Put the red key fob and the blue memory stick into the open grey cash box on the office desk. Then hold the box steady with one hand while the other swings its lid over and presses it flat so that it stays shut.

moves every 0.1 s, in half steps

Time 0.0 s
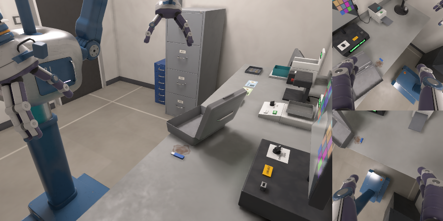C529 R438553348535593508491512401126t500425646i512574647m488574647e345477387 L502532435501581441401495490126t500575645i512426647m488426647e427477515

R495500503 L495500503
L497496504
hold
hold
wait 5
L499500506t500499500i500501500m500501500
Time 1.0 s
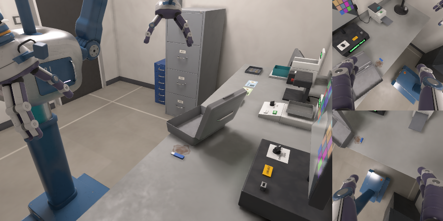C529 R438553348535593508491512401126t500425646i512574647m488574647e346477387 L502532435501581441401495490126t500575645i512426647m488426647e427477515

L510512514498504498500t500488500i500512500m500512500
L527528522497508495500i500512500m500512500
L545548533497510493500t500489500i500511500m500511500
L558562543497512491500t500493499i500511499m500511499
L559570548497514491500t500494500i500511500m500511500
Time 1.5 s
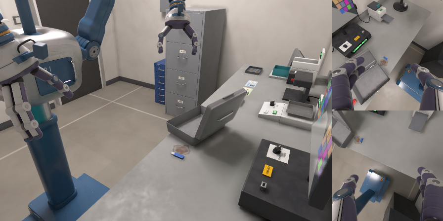C529 R438553348535593508491512401126t500425646i512574647m488574647e346477387 L512543442500579439400499499100t500560646i512443647m488443647e436482520

L559572550498514490500t500494500i500511500m500511500
L557572551500514488500t500494500i500512498m500512498
L552572553502512488500t500493500i500512495m500512495
L552572553504512488500t500492500i500512490m500512490
L550572554506512489500t500491500i500512486m500512486
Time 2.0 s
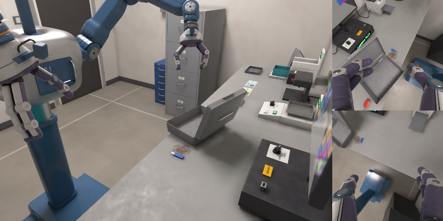C529 R438553348535593508491512401126t500425646i512574647m488574647e346477387 L527562454499580439401508512071t500550646i512462639m488462639e451493527

L550572556508512487500t500491496i500504493m500504493
L546570556510510487500t500491493i500504494m500504494
L546572556512510488500t500491489
L544570555514510486500t500493491i500502497m500502497
L544572557518510487500t500496494
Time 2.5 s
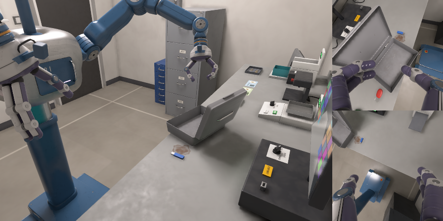C529 R438553348535593508491512401126t500425646i512574647m488574647e346477387 L539579466501584446404516523051t500537636i512469631m488469631e461504528

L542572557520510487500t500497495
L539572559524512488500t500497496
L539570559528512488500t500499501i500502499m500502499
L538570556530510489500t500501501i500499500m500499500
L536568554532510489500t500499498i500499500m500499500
